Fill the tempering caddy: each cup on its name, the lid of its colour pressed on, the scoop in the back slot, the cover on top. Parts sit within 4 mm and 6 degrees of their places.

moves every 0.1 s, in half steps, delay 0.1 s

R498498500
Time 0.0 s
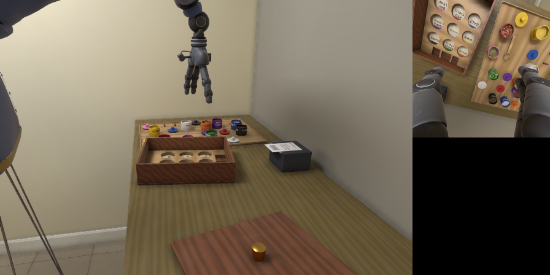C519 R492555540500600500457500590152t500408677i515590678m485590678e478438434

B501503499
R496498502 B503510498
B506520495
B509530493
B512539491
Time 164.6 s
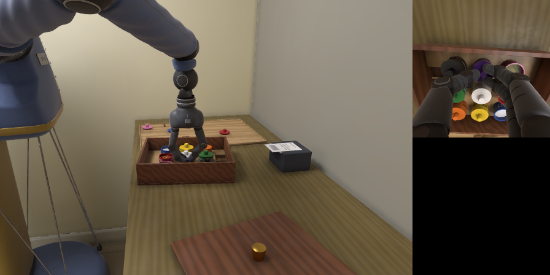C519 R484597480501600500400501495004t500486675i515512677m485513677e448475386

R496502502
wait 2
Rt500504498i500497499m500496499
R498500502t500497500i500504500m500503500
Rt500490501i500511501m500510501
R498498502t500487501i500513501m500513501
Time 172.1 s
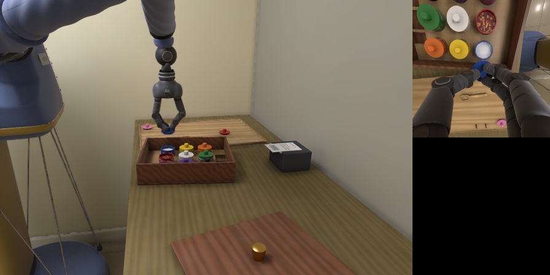C519 R463584524500600501400500495004t500486676i515514678m485511677e468460424

R501520460m500498499e487522459
R499516480
R498508494t500503499m500498500
hold
Ri500497499m500499500
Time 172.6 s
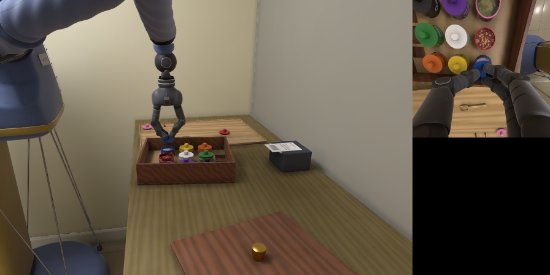C519 R464588516500600500400500495004t500486676i515514678m485511678e465464415

R496498502t500502499
hold
hold
Ri500498499
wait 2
R498514502
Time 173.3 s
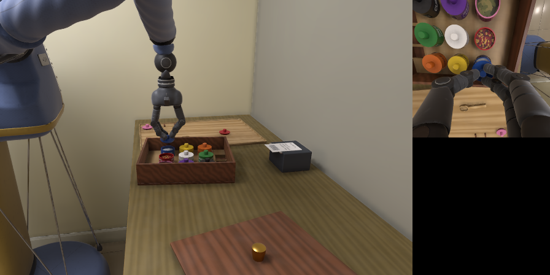C519 R464588516500600500400500495004t500485676i515514678m485511678e465464415

R498530502
R498536502
R498534502
R498532502
R498526502e504514498
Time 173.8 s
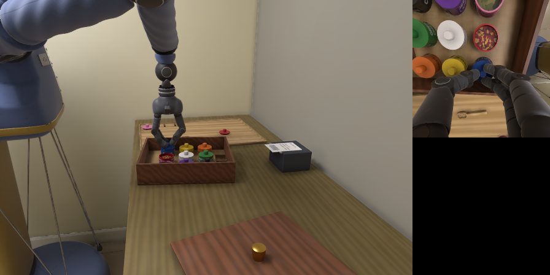C519 R464597516500600500400500495004t500486676i515514678m485511678e467470416

R498528502t500503499i500496499m500498499
R498536500t500505499i500494499m500497499
R498536500t500507498m500496499
R498534500i500493499
R498520500
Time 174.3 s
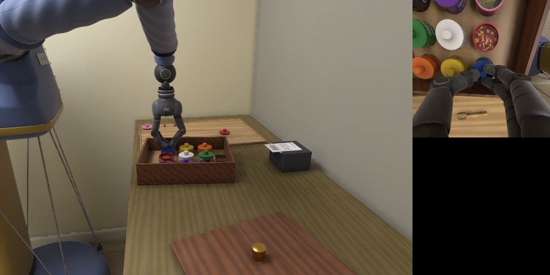C519 R464597516501600500400501495004t500486675i515514677m485511677e468470417

R498506500
R498504500
hold
R496504502
hold
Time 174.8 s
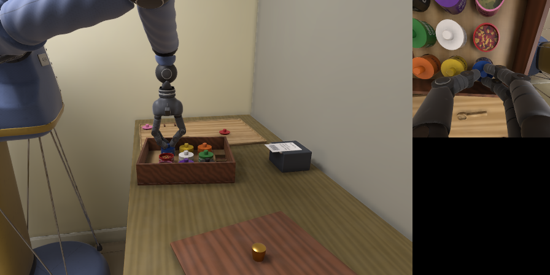C519 R464597516500600500400500495003t500487675i515514677m485511677e468470417

hold
Rt500501499i500498499m500501499
R498502502t500493500i500506500m500509500
Rt500487501i500511501m500514501
R498498500t500486501i500512501m500514501
R496482500t500487502i500513502m500513502
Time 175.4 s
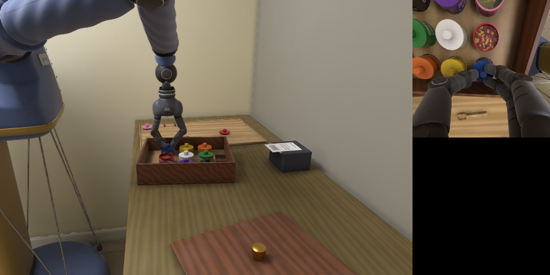C519 R464597516500600500400500495015t500480675i515518677m485518677e468470417

R500466506t500494501i500510501m500510501
R518450529t500499501i500503501m500503501
R536448555t500502500i500499500m500499500e509464541
R553464576i500497500m500497500e522472566
R562484586e529490576
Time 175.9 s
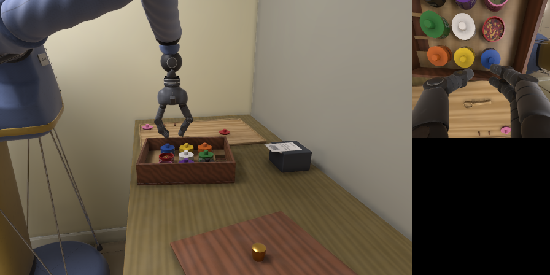C519 R470587524500600500400500495033t500472677i515527678m485528678e468464421

R566498589e531504580
R566502587e527504580
R564504586e525506584
R562504588e523510584
R564504588e520512586
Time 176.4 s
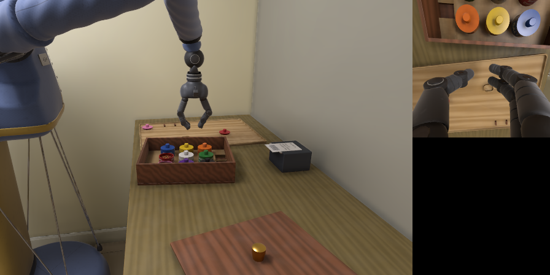C519 R489587548499600500400499495030t500473676i515526678m485526678e476462445

R564504588e518514587
R564504588e514514587
R564506586e512518593
R564506586e508518591
R562508586
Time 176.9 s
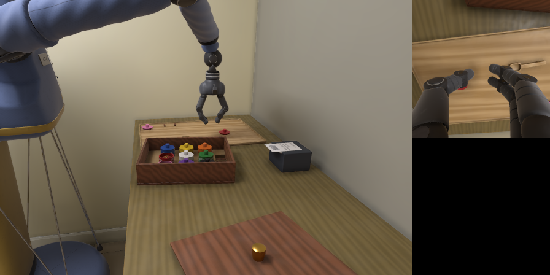C519 R508589572499600500400499495030t500473676i515526678m485526678e481465471

R559514580
R552518568
R537522549
R524524532
R511520515
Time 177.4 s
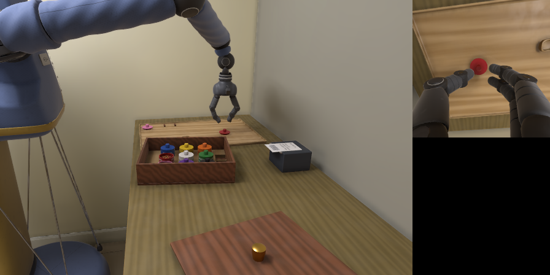C519 R522594591499600500400499495030t500473676i515526678m485526678e481471494

R502510506
R500502502
hold
hold
hold
hold
